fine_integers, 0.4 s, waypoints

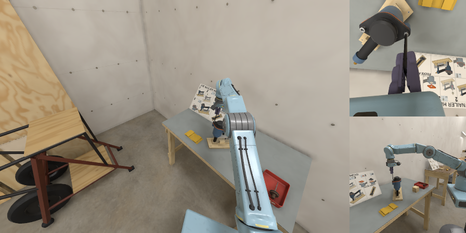R 731 161 1094, -1 0 -100, 17 99 0, 4. Camera 21 214 1583, 73 27 -63, 34 -94 0
73137,16128,109393,-2601,-31178,22,425

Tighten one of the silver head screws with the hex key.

72844,16532,109475,10583,-29450,-21,0
